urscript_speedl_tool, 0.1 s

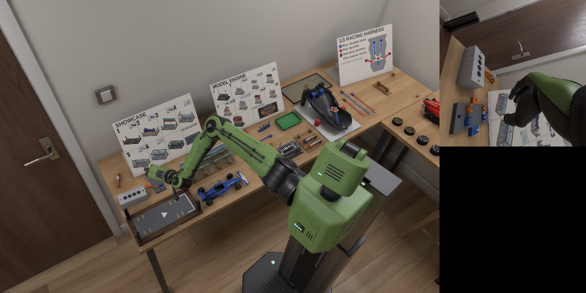R -309 1324 940, -21 71 67, -94 -33 6, 34, tips 15 23 125, 23 71 125, 7 71 126, -10 40 66. Base. Camera 1447, 0 77 64, 100 0 0

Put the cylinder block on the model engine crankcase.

speedl(in_tool([0.062, -0.045, 0.087, 0.03, 0.04, -0.05]), a=5)
rq_move(165)
set_thumb([0.000, 0.000, 0.000])
set_index([0.000, 0.000, 0.000])
set_middle([0.000, 0.000, 0.000])
set_ring([0.000, 0.000, 0.000])
set_base([0.000, 0.000, 0.00])
